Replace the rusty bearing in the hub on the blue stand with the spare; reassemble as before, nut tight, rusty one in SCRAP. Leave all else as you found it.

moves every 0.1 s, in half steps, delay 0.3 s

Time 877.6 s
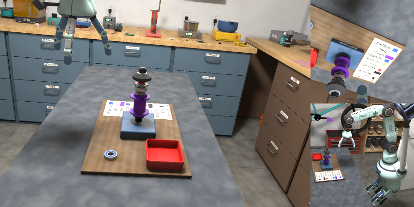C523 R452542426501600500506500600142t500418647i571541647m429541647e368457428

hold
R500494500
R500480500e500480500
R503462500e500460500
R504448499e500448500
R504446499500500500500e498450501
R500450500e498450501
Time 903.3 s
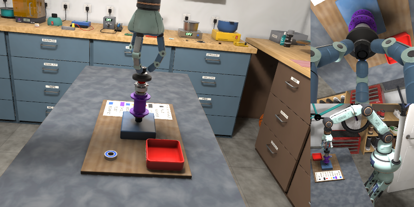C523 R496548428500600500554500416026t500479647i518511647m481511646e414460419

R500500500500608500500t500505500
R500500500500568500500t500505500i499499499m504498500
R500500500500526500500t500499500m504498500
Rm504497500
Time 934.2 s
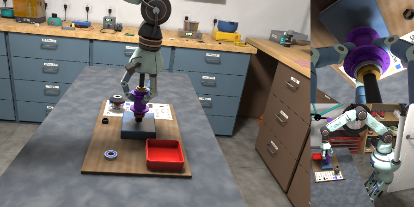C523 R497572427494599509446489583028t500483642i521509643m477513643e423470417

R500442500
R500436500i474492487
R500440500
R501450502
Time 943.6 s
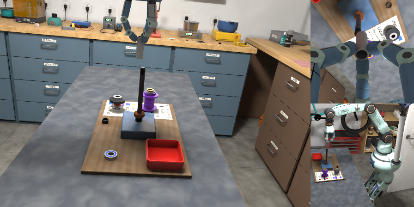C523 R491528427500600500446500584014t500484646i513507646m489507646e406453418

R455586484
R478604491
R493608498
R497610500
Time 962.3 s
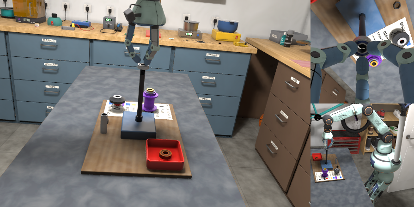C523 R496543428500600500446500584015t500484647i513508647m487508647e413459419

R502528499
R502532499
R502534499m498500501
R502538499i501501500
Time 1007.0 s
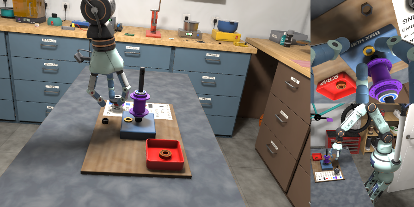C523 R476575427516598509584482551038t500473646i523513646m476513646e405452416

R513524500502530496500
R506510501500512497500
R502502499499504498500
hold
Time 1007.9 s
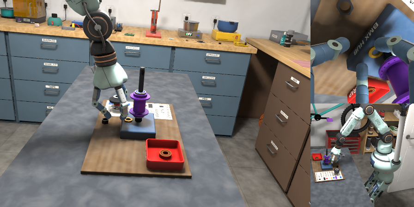C523 R480585427524597502597476510038t500473646i523513646m476513646e411457419

R523510500
R521510502500498500500
R513510500
R507510500
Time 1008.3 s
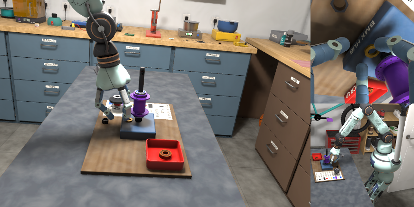C523 R483585427524597502596476511038t500473646i523513646m476513646e412458419

R503508500
hold
hold
Rt500504500i497498500m504498500
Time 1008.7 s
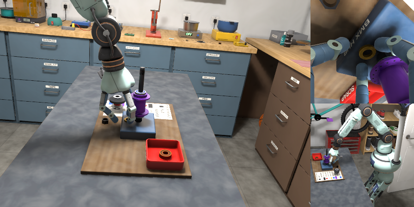C523 R486588427524597502596476511038t500473646i523513646m476513646e415461419

hold
Rt500504500m504498500
Rt500503500i497498500m503498500
Ri498499500m503498499
Rt500503499i497498499m504497498
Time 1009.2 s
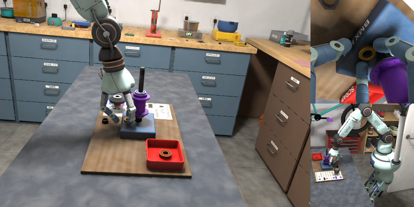C523 R486588427524597502596476511032t500476646i521512646m479512647e415461419

Rt500503499i497498499m505497498
hold
hold
Rt500501500i498499500
hold
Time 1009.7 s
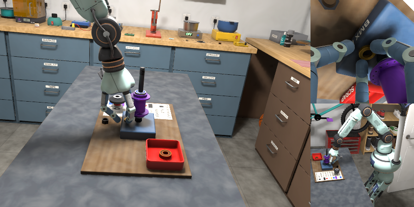C523 R486588427524597502596476511023t500480646i518510645m484509645e415461419

Rt500501500
Rt500498501i501502501m497502502
R499500498500498500500m496503502
R499500496501490502500i502502502m496503503
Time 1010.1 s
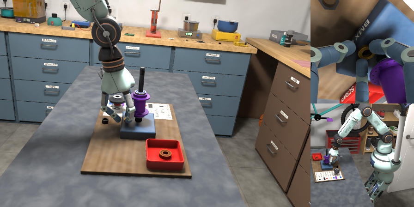C523 R486588427524597502596476511021t500481646i517509646m484509645e415461419

R500502490501482502500
R502502489500478503500m500500501
R499502488500478503500m499500500
R499504488500478503500i498498499m500500499
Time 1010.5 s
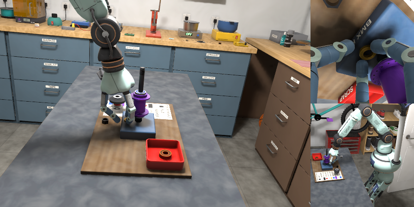C523 R486588426523597504596476516026t500479646i519511647m482511647e415461418

R499504486500480503500i497497498
R499504486498482504500i495495497
R499502488498482504500i495495498
R500502493498488501500i496495498
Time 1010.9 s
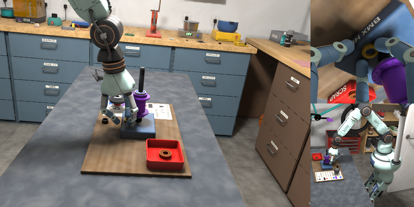C523 R485587424521597508592478532030t500479646i522515648m481511647e416461416

Ri498498499m500499500
Ri500499500
hold
Ri500501501m499499501
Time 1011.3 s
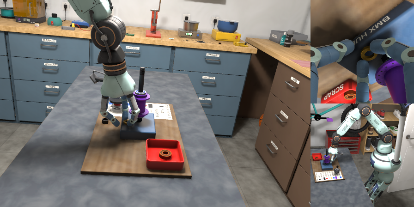C523 R485588422519598509589479541025t500479646i518510646m482511646e416462415

hold
R499500496500492503500
R499502488500484503500i501501501
R501502484500482503500m499498500
R502502483498482504500
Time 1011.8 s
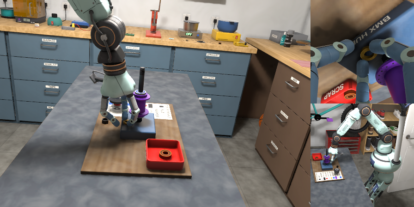C523 R485588422519598509589479541025t500479646i517509646m482511647e416461415

R502502483498480504500i498498499m499500500
R502502483497480502500m500501500
R504502482497482502500i496496498
R504502482497484502500i496495498
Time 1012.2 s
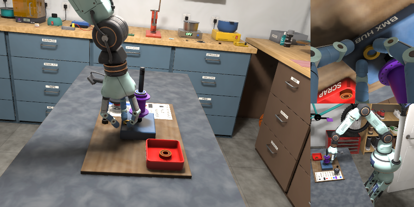C523 R485587420516598510583481552028t500479646i521513648m482510647e417462413

R502502483497486502500i496496498
R502500486497486502500
R501500492i500501500
Ri501501501
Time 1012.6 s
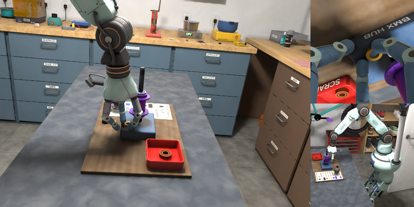C523 R486587416512599510576484563026t500479646i519511647m483511646e418463411

hold
Ri501501501
R500500500m498500500
R500492500
R500484503t500494500i506503500m494503500
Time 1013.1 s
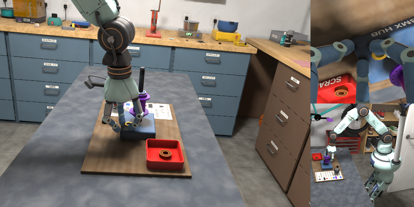C523 R486587414511599510572486568025t500479646i517510646m483511646e418464411

R497486510498508504500t500490500i509505500m491505500
R492492516496514505500m493504500
R490496523496518505500m495503500
R490498523496520505500t500498500
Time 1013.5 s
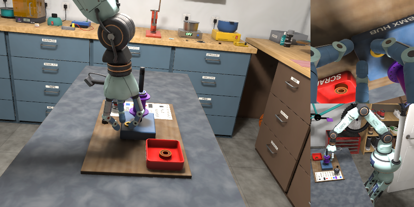C523 R486585415510599509573486567031t500477647i520511647m479512646e418463411

R490500523495520506500
R488500521495518506500
R491500522496516505500
R494500519497516502500
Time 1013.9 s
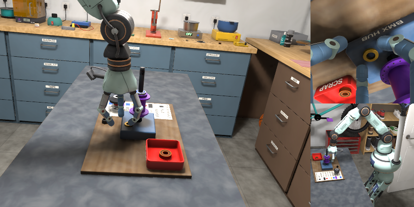C523 R483585419507600505582491557045t500469646i526515647m473515647e417462414

R501500514
R506500511
R506500505501500502500
hold
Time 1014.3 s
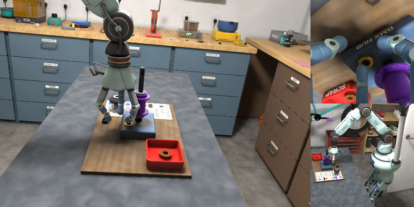C523 R482585423505600502588495547046t500469647i527515647m473515647e417462417

R500500500500500500500
hold
hold
R502504499
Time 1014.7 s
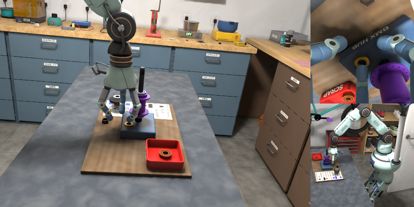C523 R483585424504600502588496547046t500469647i527515647m473515647e417463418

R502510499
R499510498
R496506495
R496504491
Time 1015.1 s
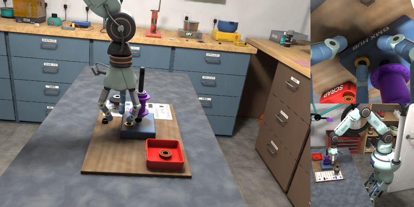C523 R483585424504600502588495547046t500469647i527515647m473515647e417463418

R497502490
R494500489
R494500489
R494500489
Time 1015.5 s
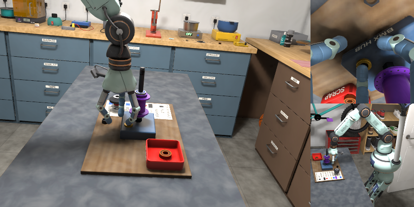C523 R482587423504600502588495547046t500469647i527515647m473516646e418463417

R496500488
hold
hold
hold
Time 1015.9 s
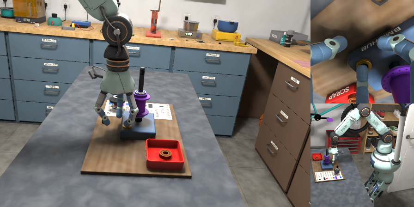C523 R481587421504600502588495547046t500469647i527515647m473516646e417463416

R498500497
R495500494
R495500494
R495500494
R495500494
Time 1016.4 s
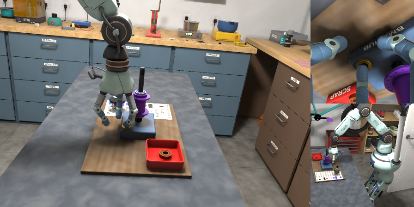C523 R481587420504600502588495547046t500469647i527515647m473516646e417463416

R495498494
R499490496
R503482498500496500500
R514484492498482501500
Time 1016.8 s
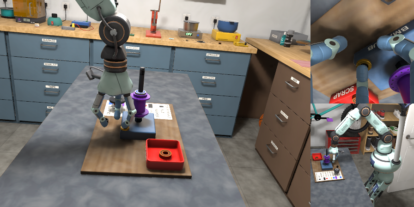C523 R480587418504600502588495547046t500469647i527515647m473516646e417462415

R526488485496466505500
R532492483496458505500
R530496487498462504500
R518496491500476503500
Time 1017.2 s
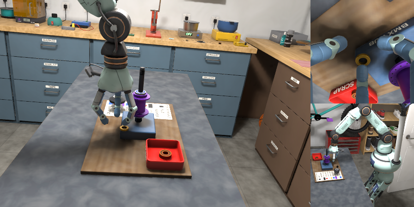C523 R481584417504600502585496552046t500469647i527515647m473516646e416461414

R506498495498490501500
hold
hold
R500500500500500500500
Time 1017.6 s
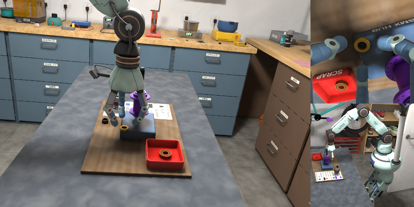C523 R486582414500600501569500572046t500469647i527515647m473516646e419465413

Rt500492502i507504502m494504502
Rt500476504i521512504m480512504
Rt500460502i535520502m465520502
Rt500461499i537522498m462521498
Rt500469496i527516496m473516496
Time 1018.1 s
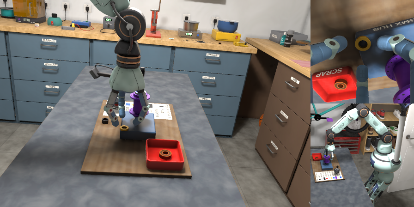C523 R486582414500600500568500573048t500468647i527516647m472516647e419465413

hold
Rm495503498
hold
Rt500507500i496497499m505497500
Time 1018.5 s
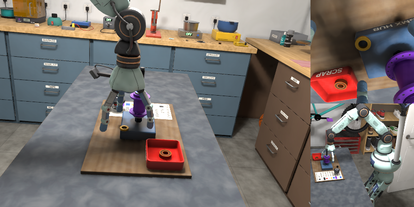C523 R486582414500600500568500573136t500424648i566538649m434538648e419465413

Rt500514500i490494500m510494500
Rm510494500
Rt500510499i491495499m509494499
Rt500506500i491495500m509494500
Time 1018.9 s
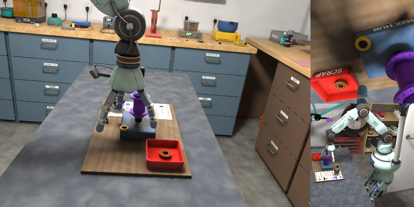C523 R486582414500600500568500573142t500418647i570540647m431540647e419465413

Rt500505500i491495500m510494500
Rt500505500i490494500m511494500
Rt500506500i490495500m510494500
Rt500507500i490495500m510494500
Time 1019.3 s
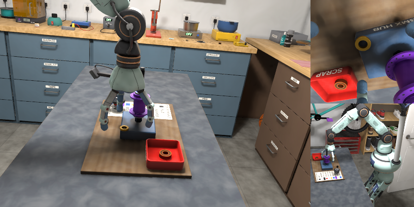C523 R486582414500600500568500573116t500433647i557533647m443532647e419465413

Rt500508500i490494500m511494499
Rt500509500i490494497m511494495
Rt500509500i490494493m511494491
Rt500509500i490494489m511494487
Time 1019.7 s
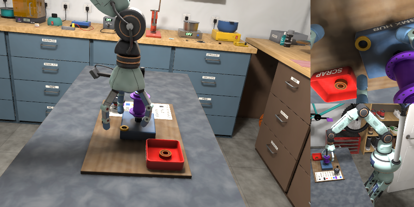C523 R486582414500600500568500573094t500440647i546527647m455526647e419465413

Rt500510497i489494488m510495490
Rt500512492i490494492m508495494
Rt500512489i497498496m503498498
Rt500512489i498498499m503498500
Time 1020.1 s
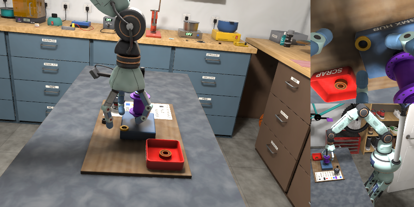C523 R486582414500600500568500573070t500449647i535520643m467519640e419465413

Rt500511493i497498500
Rt500508497i499500500m501500500
Rt500501502i491495496m508495496
Rt500494503i499499500m501500500
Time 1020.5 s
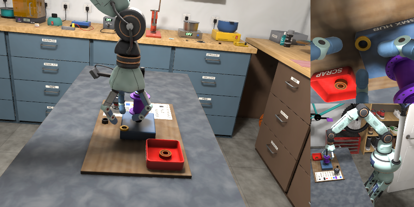C523 R486582414500600500568500573045t500466636i526515633m476514633e419465413

Rt500499499
Rt500506496i500500501m499501500
Rt500506497i501501501m498501501
Rt500503499
